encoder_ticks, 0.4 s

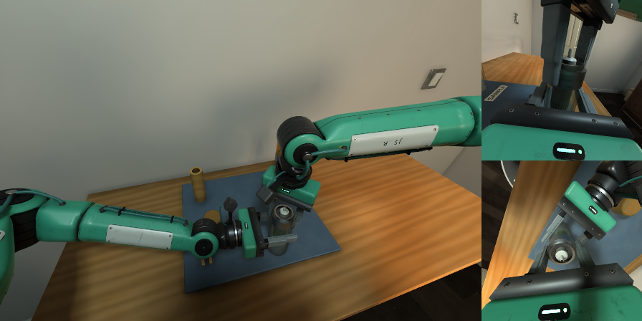R joints 115 47 -104 131 -75 82 123, 416 -166 146, 0 1 -100, 67 74 1, 53. L joints 81 21 -109 115 99 17 154, 416 -183 101, 0 -100 -2, -100 0 -1, 57. Torso joints 616. Camera 141 -16 532, 79 -14 -60, -17 -99 0
3352,2578,859,3537,1194,2976,3448,53,2967,2291,802,3359,3175,2243,3794,57,616

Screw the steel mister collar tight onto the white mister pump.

3371,2568,835,3531,1205,2968,3879,43,2968,2291,802,3360,3179,2243,3791,49,616
